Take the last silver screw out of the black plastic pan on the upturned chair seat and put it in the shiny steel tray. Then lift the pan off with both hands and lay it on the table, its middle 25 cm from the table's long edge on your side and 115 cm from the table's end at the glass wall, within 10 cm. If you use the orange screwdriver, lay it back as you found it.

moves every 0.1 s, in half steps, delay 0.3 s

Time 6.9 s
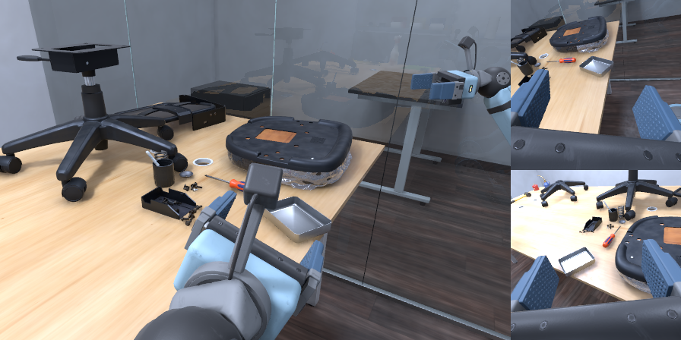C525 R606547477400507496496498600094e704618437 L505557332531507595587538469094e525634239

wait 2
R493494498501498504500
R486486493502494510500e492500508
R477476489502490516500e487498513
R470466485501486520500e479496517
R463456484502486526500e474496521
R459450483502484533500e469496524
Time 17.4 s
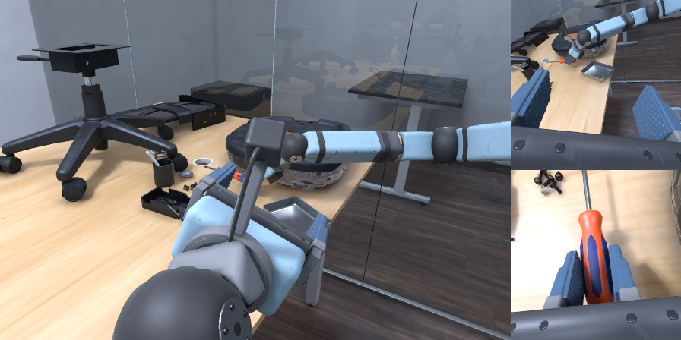C525 R496612478436567538551500586030e626579467 L505547332531507595587538469094e524624239

hold
hold
R500482500
R500464500
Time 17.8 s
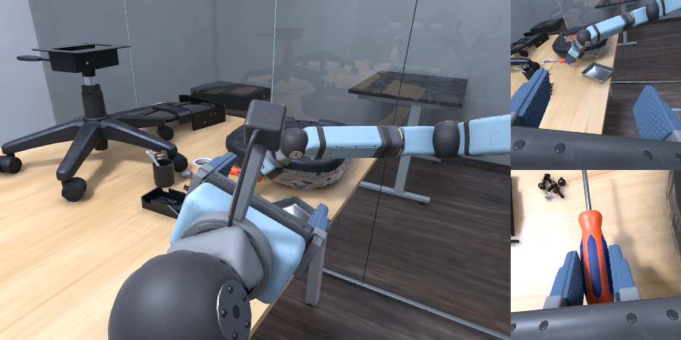C525 R496612478436567538551500586030e626579467 L505546332531507595587538469094e525623239

R500436500
R502414501496500501500
R512408505484506504500
R523414509473514507500
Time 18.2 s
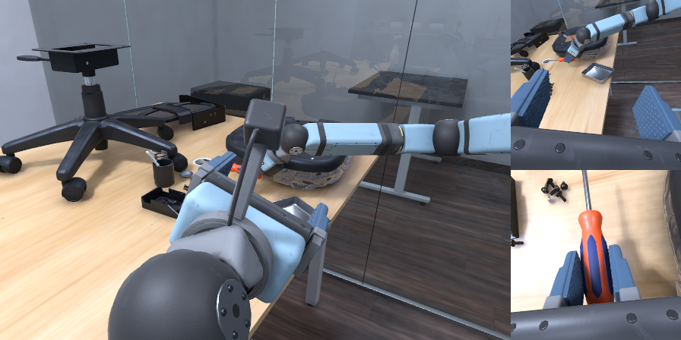C525 R496606478436567538551500586030e626576468 L505546332531507595587538469094e525623239

R537424516455522509500
R548436521441528510500
R554444526434532510500
R556448526432536506500
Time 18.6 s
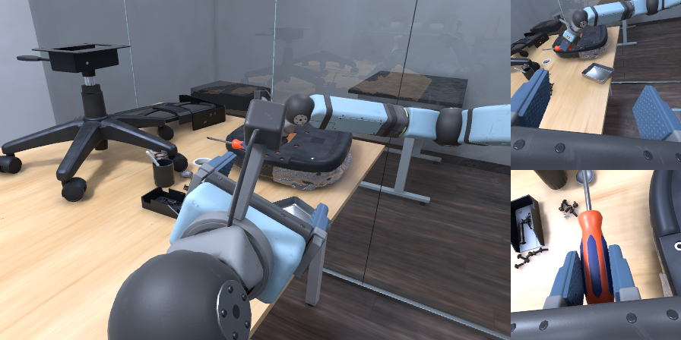C525 R500587480436570532557515581030e630569472 L505546332531507595587538469094e525623239

R556450526431538502500
R556454526432538500500
R556458526433538496500
R555462524432538490500
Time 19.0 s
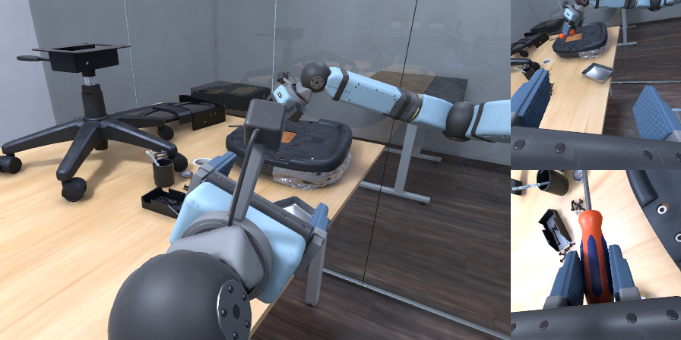C525 R512574485437577511571552547030e638568474 L505546332531507595587538469094e525623239

R557468523433540485500
R558472525434540483500
R558474527435540479500
R556476526436540474500
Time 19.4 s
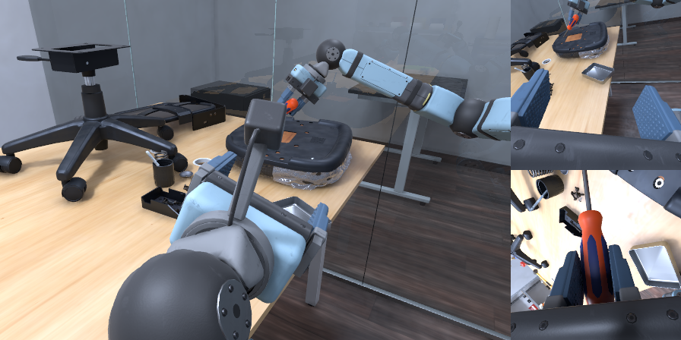C525 R524565490440579488580560494030e643566475 L505546332531507595587538469094e525623239

R555480524440540471500
R553484522444540472500
R541490517456548480500
R526498512470556485500e548492505
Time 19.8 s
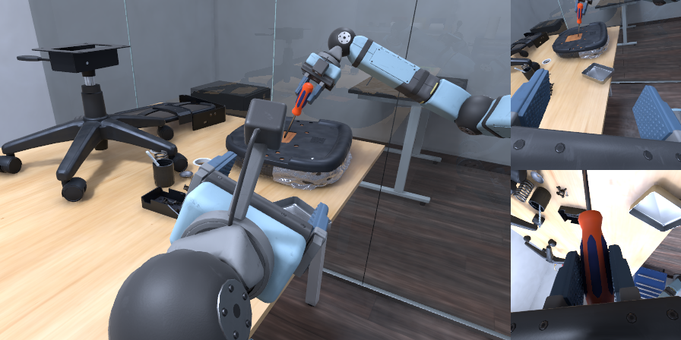C525 R537559496446578467578531446030e647563476 L505546332531507595587538469094e525623239

R514502507484564494500e561492504
R505504503496572499500
R502506500500574500500
R500506500500574500500
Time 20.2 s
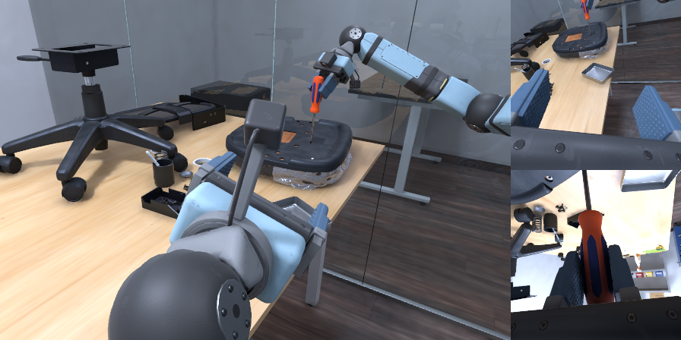C525 R545557499443575466552501414030e657562477 L505546332531507595587538469094e525623239

R500506500500574500500
R500508500500574500500
R500508500500576500500
R498506500500576500500
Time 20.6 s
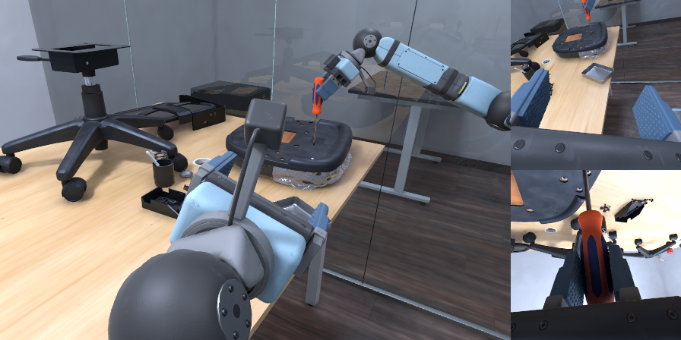C525 R545559499434575502498500400030e667561477 L505546332531507595587538469094e525623239

R498506500500574500500
R500508500500576500500
R500508500500576500500
R500506500500576500500
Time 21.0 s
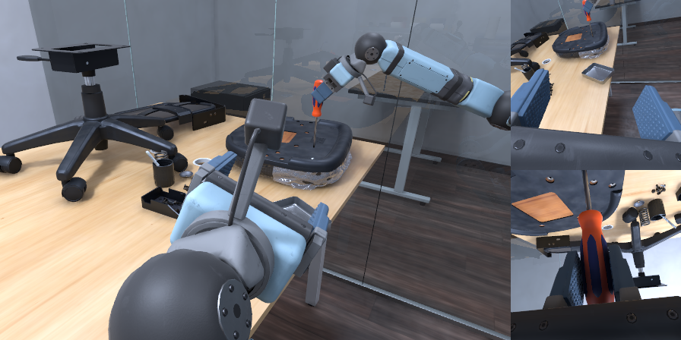C525 R545560499445575538444501417030e663562477 L505546332531507595587538469094e525623239

R500508500500576500500
R500508500500574500500e426508491
R500506500500566498500
R500504500500556498500
